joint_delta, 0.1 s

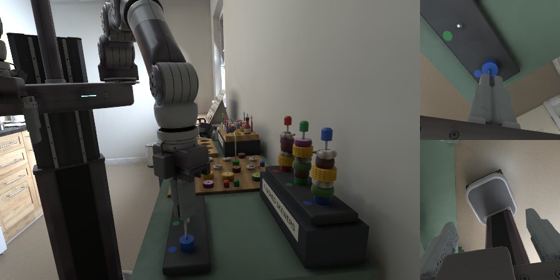R joints -17 10 31 125 0 15 32, 309 -114 231, 0 0 -100, -26 -97 0, 94. L joints -5 71 10 55 -1 44 -71, 582 144 101, -1 1 -100, 97 24 -1, 4. Torso joints 889. Base. Camera 921 -23 317, -81 55 -23, 57 82 -4

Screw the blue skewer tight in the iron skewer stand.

R500501500499500501499500 L502510495485507514197496 B500500500
